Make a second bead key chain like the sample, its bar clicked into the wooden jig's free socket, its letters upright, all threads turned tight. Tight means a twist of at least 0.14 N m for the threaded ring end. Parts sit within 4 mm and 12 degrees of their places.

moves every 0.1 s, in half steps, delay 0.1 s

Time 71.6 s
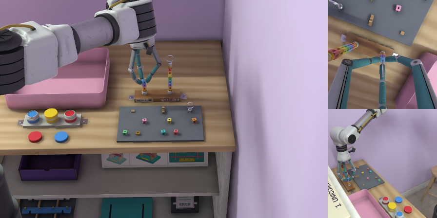C541 R486783621499600500401499517014t500487700i512508699m490506699e487671537

R496498500t500497500i502501500m497502500
Rt500495500i503502500m496502500
Rt500491500i508504500m492504500
Rt500487499i512506500m488507500
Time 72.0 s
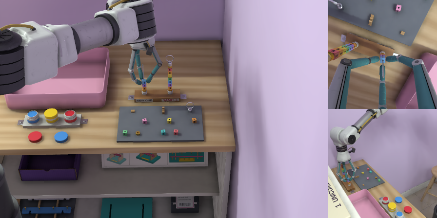C541 R486783621499600500401499517020t500484700i514509699m487508699e486672537

Ri509504500
Rt500495500i504502500
hold
hold
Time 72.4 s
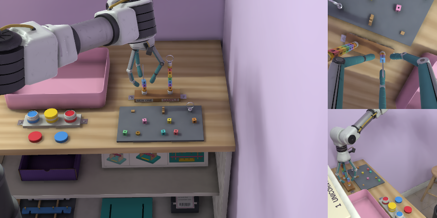C541 R485783621499600500401499517045t500471699i525515699m475515699e486672537

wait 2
R496488498
R493468493e513474495
R483462472502506498500
R469472436502516498500
R460496401500532498500
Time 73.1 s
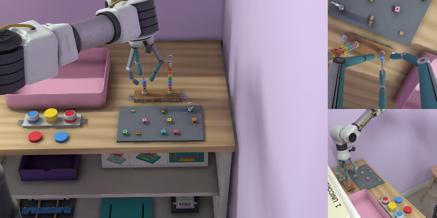C541 R485780621500600500401500517046t500471700i525515699m475515699e489668536

R458516376500546500500e572482424
R462530365500554502500e568492418
R463538357500556502500
R465542355500556502500
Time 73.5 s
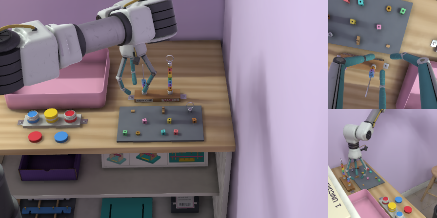C541 R480781604501600501407501537046t500471700i525515699m475515699e500664525

R465542357498552502500
R467540373498542502500
R472536400498528502500e527520439
R480528433
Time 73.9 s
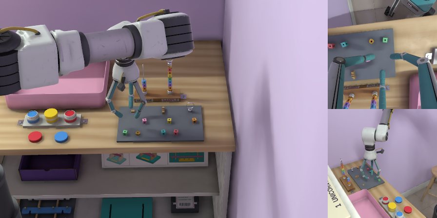C541 R475788582500600500421500561046t500471700i525515699m475515699e509667511

R488516462500506500500
R492506485
R497500496
hold
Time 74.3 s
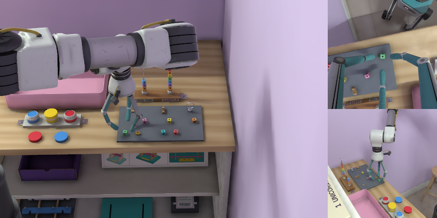C541 R472791573500600500425500566046t500471700i525515699m475515699e510669506

hold
R498508500t500506500i495497500m504498501
R498516500500496500500t500512500i491494500m509495501
R496524500t500513500i490494500m510494500
R496526500t500506500i491495500m510494500
